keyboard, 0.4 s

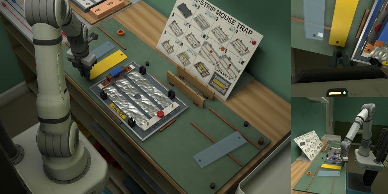R -260 1124 1033, 0 100 0, 87 0 -48, 15. Base. Camera 1181, -1 78 63, 100 1 0

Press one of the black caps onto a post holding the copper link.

> d61 r22 s32 x9
